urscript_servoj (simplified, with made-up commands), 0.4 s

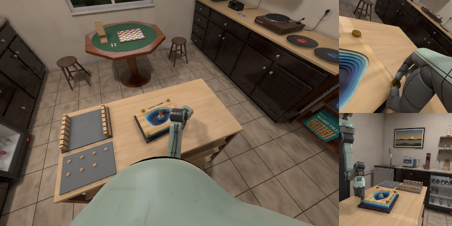R joints 16 6 116 -14 -83 26, 579 -167 61, 9 3 -100, 73 -68 5, 8, tips 23 37 128, 24 74 131, 8 54 76, -13 51 68. Torso joints 625. Base. Camera 103 -11 796, 59 -9 -81, -15 -99 0
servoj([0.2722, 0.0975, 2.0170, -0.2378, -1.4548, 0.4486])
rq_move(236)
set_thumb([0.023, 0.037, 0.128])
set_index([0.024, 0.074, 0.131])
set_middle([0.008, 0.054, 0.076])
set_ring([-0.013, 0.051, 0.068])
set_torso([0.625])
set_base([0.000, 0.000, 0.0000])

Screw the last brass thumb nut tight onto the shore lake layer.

servoj([0.1317, 0.1312, 1.9524, -0.5573, -1.6024, 1.0800])
rq_move(255)
set_thumb([0.023, 0.043, 0.126])
set_index([0.025, 0.065, 0.127])
set_base([0.000, 0.000, -0.0001])
